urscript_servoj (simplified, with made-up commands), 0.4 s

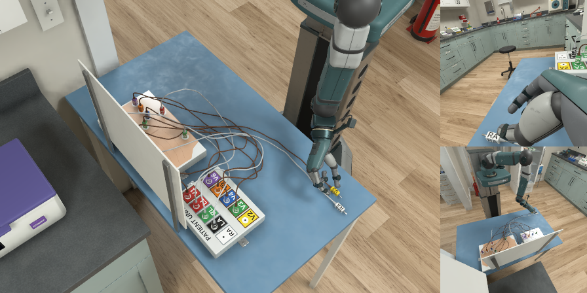R joints -35 70 117 -67 64, 471 336 68, 15 77 -62, 98 -19 1, 11, tips 15 28 124, 15 65 125, 6 43 74. Torso joints 839. Base. Camera 1148 493 1199, -42 -36 -83, -66 76 1
servoj([-0.6152, 1.2252, 2.0372, -1.1773, 1.1225])
rq_move(226)
set_thumb([0.015, 0.028, 0.124])
set_index([0.015, 0.065, 0.125])
set_middle([0.006, 0.043, 0.074])
set_torso([0.839])
set_base([0.000, 0.000, 0.0000])

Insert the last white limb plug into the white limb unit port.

servoj([-0.6455, 1.3528, 1.8999, -1.1782, 1.2347])
set_index([0.015, 0.066, 0.125])
set_base([0.000, 0.000, -0.0004])
